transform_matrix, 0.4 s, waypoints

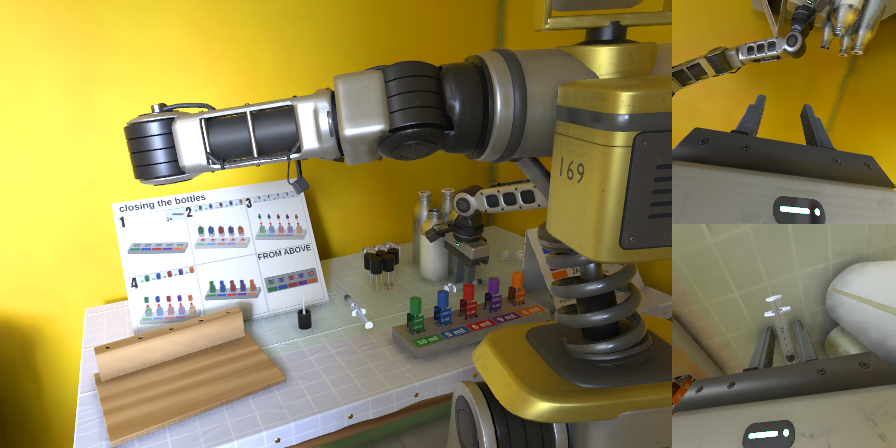R 538 -31 765, 10 1 -99, 96 25 10, 27. L 434 202 1112, 25 -93 -26, 97 26 0, 50. Base. Camera -532 367 1293, 94 -9 -31, -11 -99 -4
right matrix: -0.248 0.963 0.102 0.538 0.969 0.248 0.014 -0.031 -0.012 0.102 -0.995 0.765; gripper: 0.027
left matrix: -0.065 0.966 0.251 0.434 0.255 0.259 -0.932 0.202 -0.965 0.003 -0.263 1.112; gripper: 0.050
base: 0.000 0.000 0.000

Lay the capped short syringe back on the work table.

right matrix: -0.248 0.963 0.103 0.536 0.969 0.248 0.014 -0.032 -0.012 0.103 -0.995 0.798
